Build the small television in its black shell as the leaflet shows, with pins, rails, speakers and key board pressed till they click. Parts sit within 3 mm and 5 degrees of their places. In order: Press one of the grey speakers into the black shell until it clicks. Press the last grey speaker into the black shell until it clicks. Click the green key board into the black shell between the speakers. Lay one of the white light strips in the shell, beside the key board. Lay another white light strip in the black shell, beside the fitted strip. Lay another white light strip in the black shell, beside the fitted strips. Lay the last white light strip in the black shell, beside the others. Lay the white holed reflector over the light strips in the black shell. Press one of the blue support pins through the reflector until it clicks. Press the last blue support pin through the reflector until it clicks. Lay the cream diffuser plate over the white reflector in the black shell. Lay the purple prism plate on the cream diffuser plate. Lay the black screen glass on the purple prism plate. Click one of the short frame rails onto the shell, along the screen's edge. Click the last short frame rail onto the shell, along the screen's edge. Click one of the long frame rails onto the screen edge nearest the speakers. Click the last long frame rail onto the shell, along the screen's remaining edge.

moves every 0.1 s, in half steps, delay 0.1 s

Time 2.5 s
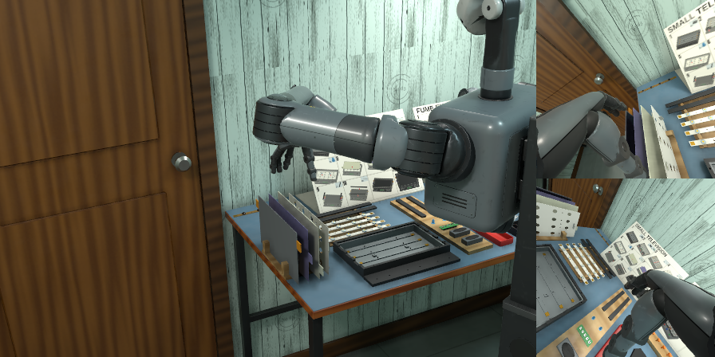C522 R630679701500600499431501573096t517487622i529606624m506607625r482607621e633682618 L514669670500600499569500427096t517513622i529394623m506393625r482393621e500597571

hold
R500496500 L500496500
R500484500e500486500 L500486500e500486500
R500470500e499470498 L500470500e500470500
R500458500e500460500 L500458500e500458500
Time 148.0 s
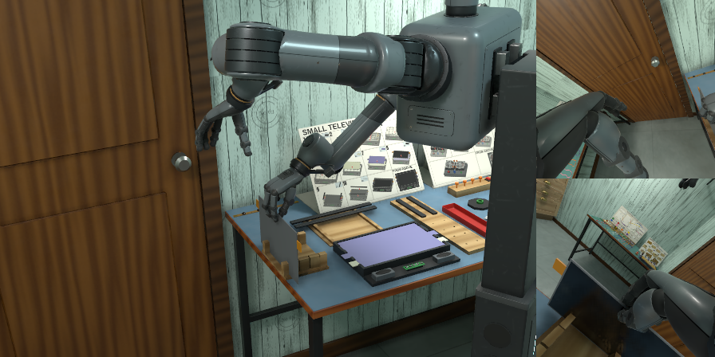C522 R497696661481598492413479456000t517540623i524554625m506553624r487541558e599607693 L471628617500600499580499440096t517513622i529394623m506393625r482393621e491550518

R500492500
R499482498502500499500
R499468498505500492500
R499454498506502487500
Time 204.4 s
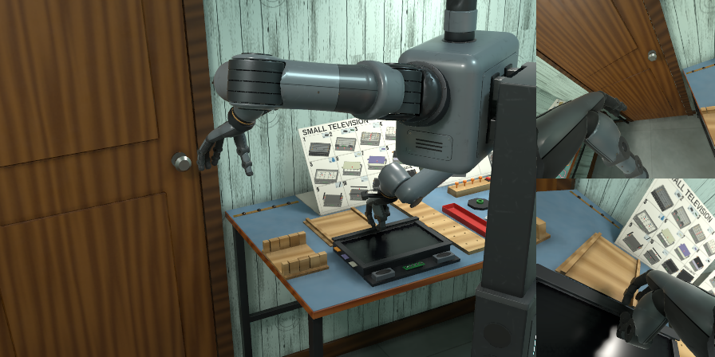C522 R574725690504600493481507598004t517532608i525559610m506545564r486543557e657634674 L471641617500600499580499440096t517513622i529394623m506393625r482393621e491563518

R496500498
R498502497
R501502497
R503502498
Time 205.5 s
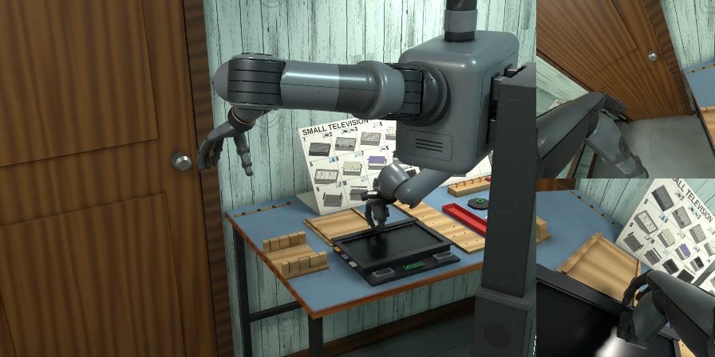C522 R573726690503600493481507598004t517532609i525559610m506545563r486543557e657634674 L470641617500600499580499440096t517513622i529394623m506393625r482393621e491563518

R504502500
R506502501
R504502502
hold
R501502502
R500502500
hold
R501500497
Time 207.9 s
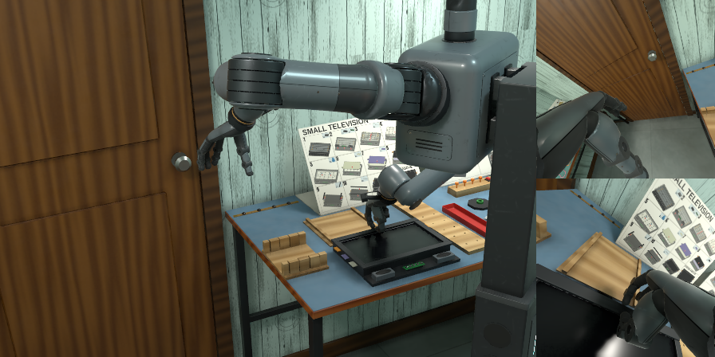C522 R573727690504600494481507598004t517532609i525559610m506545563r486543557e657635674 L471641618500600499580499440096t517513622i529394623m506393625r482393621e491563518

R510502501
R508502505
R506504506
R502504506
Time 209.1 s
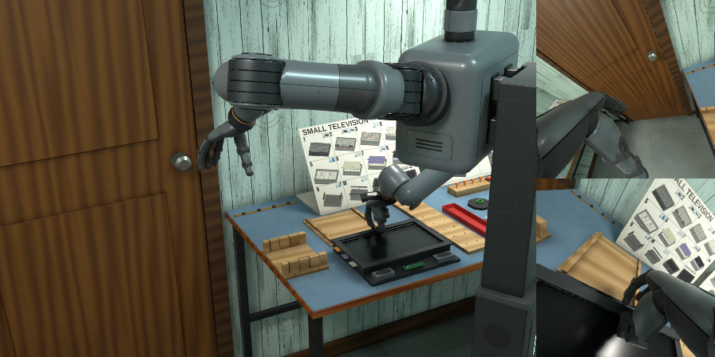C522 R573727690504600494482507598004t517532609i525559610m506545563r486543557e657635673 L471641618500600499580499440096t517513622i529394623m506393625r482393621e491563518

R504502500
R503502501
hold
hold
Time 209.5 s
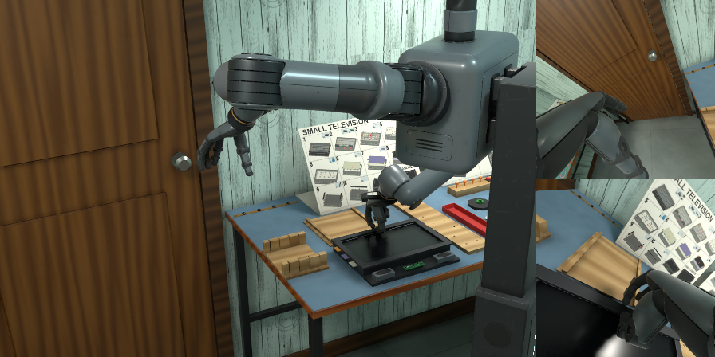C522 R573727690504600494481507598004t517532609i525559610m506545563r486543557e657635673 L471641617500600499580499440096t517513622i529394623m506393625r482393621e491563518

hold
R503512501
R503520501
R504526500i499479486
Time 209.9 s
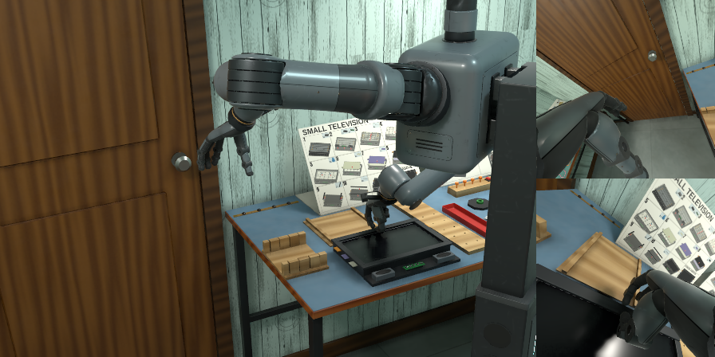C522 R573727690503600494481507598004t517531608i525559609m506545563r486543557e656635673 L471641617500600499580499440096t517513622i529394623m506393625r482393621e491563518

R504530500t504524486i498479485
R504534500
R503534498
R504534500
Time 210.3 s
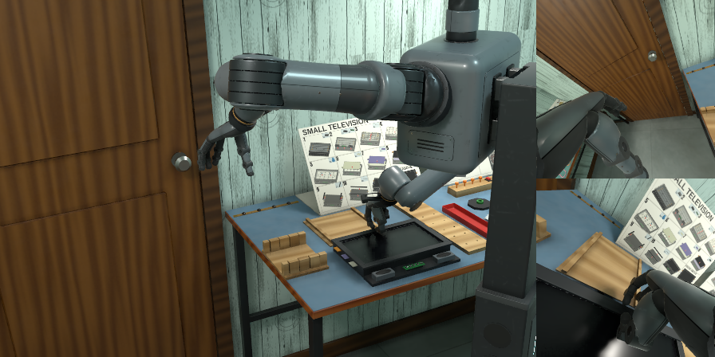C522 R573728690503600494481506598005t517530607i525559608m506545563r486543557e656636673 L471640617500600499580500440096t517513622i529394623m506393625r482393621e491563518

R504532500
R504524500
R504516500t504524489i498479488
R504508500
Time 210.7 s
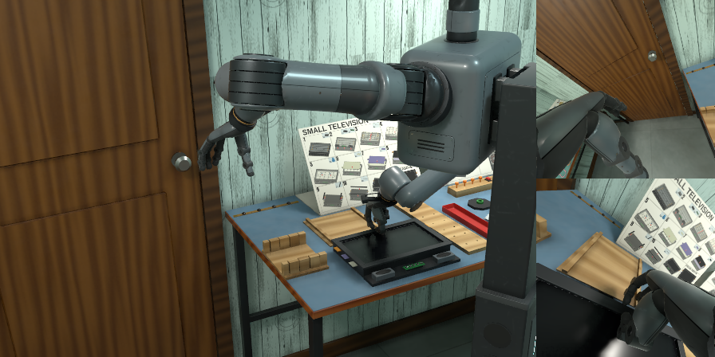C522 R573728690503600494481506598005t517531606i525559607m506545563r486543557e656636673 L471641617500600499580500440096t517513622i529394623m506393625r482393621e491563518

R504502500
R504502500
hold
Rt504524486i498479485
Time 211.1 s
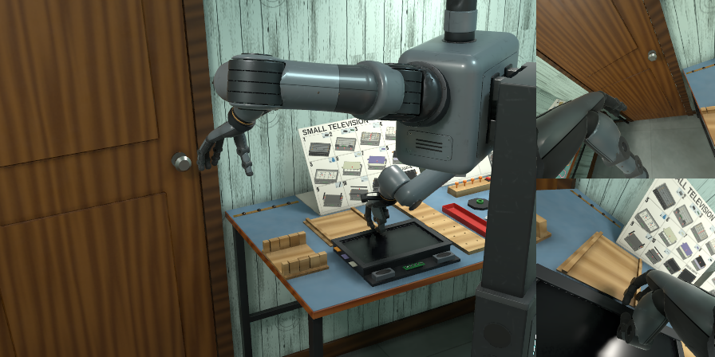C522 R573727690503600493481507598004t517531608i525559609m506545563r486543557e657636673 L471641617500600499580499440096t517513622i529394623m506393625r482393621e491563518

hold
R501500502500500500500
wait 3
R500500500
hold
hold
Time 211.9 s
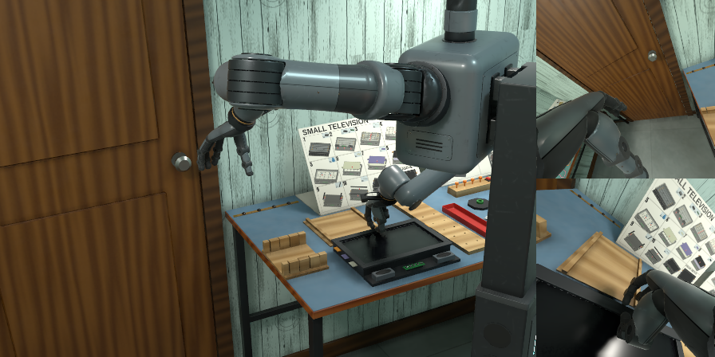C522 R573727690503600493482507598004t517531608i525559609m506545563r486543557e657636673 L471641617500600499580499440096t517513622i529394623m506393625r482393621e491563518

hold
Rt504523487i498479486
R503500501t502512495i499489494
R504502500t500499500i500499500
R504504500i500501500
Rt500498500i500502500
Rt500497500i500503500
Rt500496500i500504500
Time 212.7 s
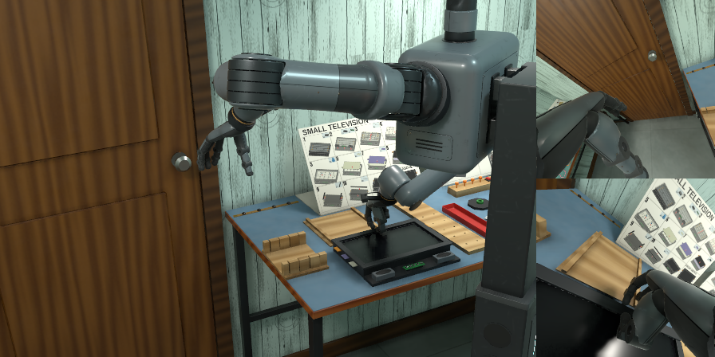C522 R574727690503600493482507598006t517530608i525560609m506545563r486543557e657636673 L471641617500600499580499440096t517513622i529394623m506393625r482393621e491563518

Rt500492501i501510500m500499505r500499504
Rt500489500i501512500m500498507r500499505
Rt501492499m500499507r500499505
Rm500500506r500499505
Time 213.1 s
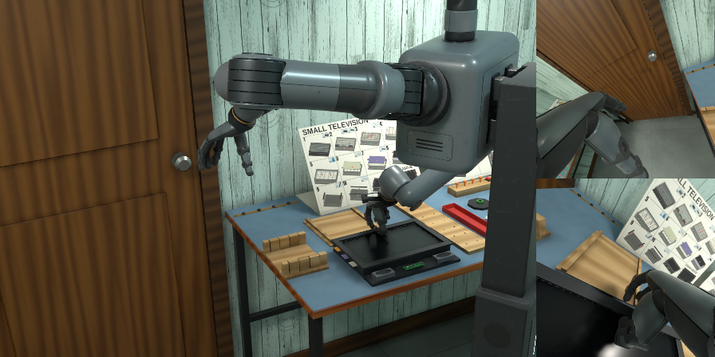C522 R574728690503600493482507598018t517522609i526570609m506543568r487542560e657636672 L471641617500600499580499440096t517513622i529394623m506393625r482393621e491563518

Rm500501504r500499505
Rm500501503
hold
Rm500500501
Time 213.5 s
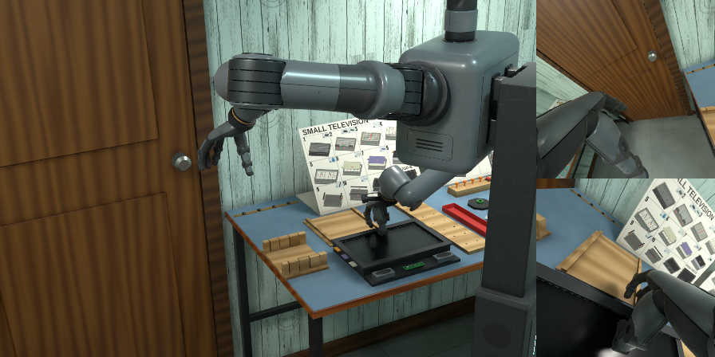C522 R574728690503600493482507598024t518518607i526574609m506544574r487541566e657636672 L471641617500600499580499440096t517513622i529394623m506393625r482393621e491563518

R502484499
R503460501
R514440503
R530432507
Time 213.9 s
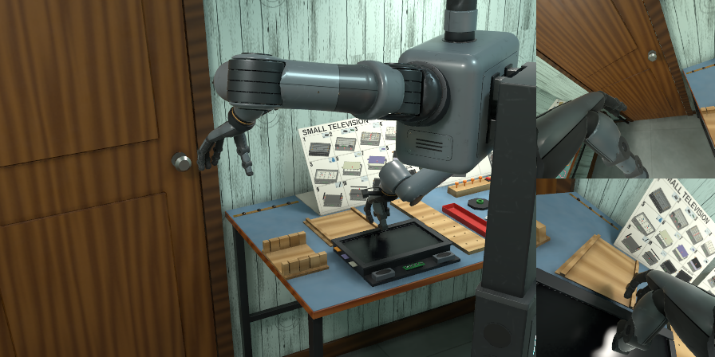C522 R575720690503600493481507598024t518518607i526574609m506544575r487541566e660632674 L471641617500600499580499440096t517513622i529394623m506393625r482393621e491563518

R549430514e550436523
R563430517
R568436518499500498500
R564442516
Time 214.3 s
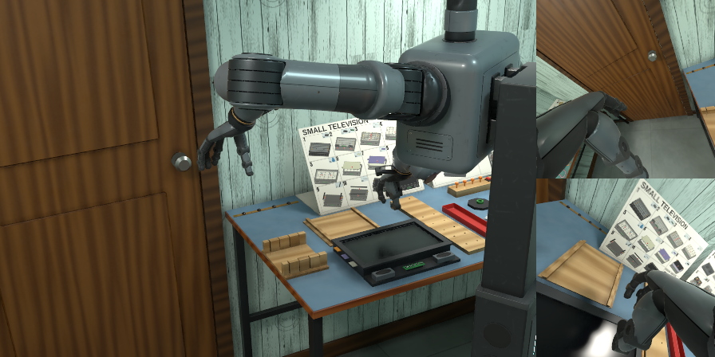C522 R585707693503600494481507598024t518518607i526574609m506544575r487541566e669621677 L471641617500600499580499440096t517513622i529394623m506393625r482393621e491563518

R550454511
R533468508
R518484505
R507494503
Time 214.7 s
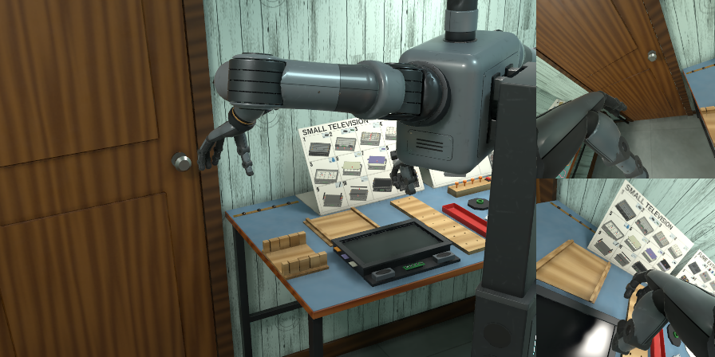C522 R595698696504600493481507598024t518518607i526574609m506544575r487541566e677604680 L471641617500600499580499440096t517513622i529394623m506393625r482393621e491563518

hold
hold
hold
hold
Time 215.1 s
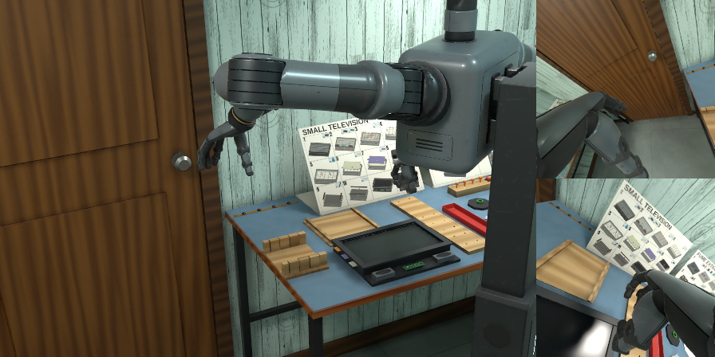C522 R595697696504600493481507598024t518518607i526574609m506544575r487541566e677604680 L471641617500600499580499440096t517513622i529394623m506393625r482393621e491563518

hold
hold
hold
hold
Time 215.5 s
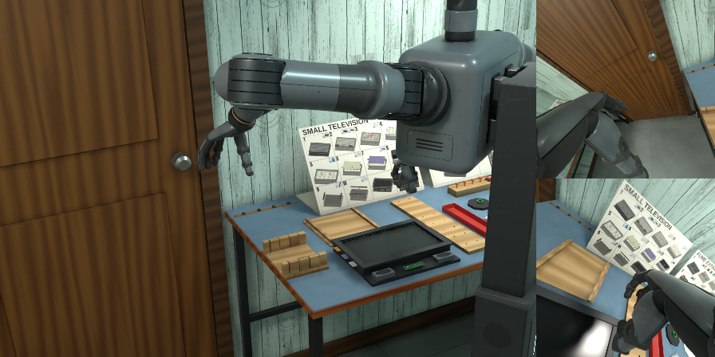C522 R595697696504600493481507598024t518518607i526574609m506544575r487541566e677604680 L471641617500600499580499440096t517513622i529394623m506393625r482393621e491563518

done
